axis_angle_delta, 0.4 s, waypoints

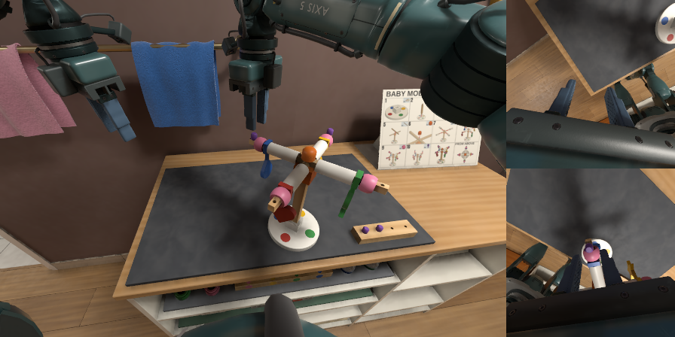R 507 50 1141, 0 0 -100, 88 -48 0, 30. L 402 291 1160, 8 -4 -100, -50 -87 -1, 48. Base. Head 7 39. Camera 114 11 1323, 77 9 -63, 12 -99 0

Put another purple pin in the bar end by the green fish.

right position: -2.4 -13.3 1.6; rotation: 0.00 0.03 1.00 5.2
left position: 0.0 -0.1 0.0
base: 0.0 0.0 0.0
head: -0.1 0.0
